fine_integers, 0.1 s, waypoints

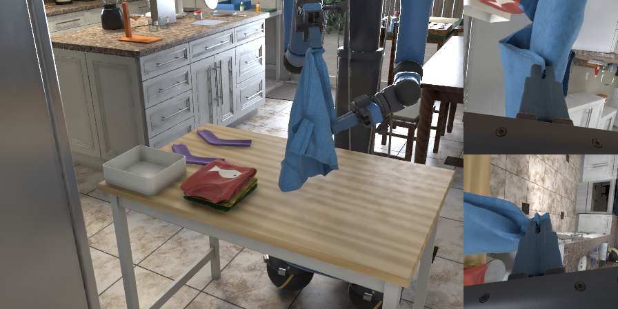R 588 50 1232, 74 40 -53, 50 20 84, 3. L 570 107 1010, 57 -73 -37, 79 62 0, 3. Base. Camera 1814 457 1505, -80 -44 -41, -47 88 -3
58850,4966,123230,12883,20270,11550,309,56961,10660,100977,8760,18002,-5950,262,0,0,0

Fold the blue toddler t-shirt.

59164,4769,123215,12923,20128,11517,0,55920,13137,102151,9545,18213,-4639,0,52,-7,0
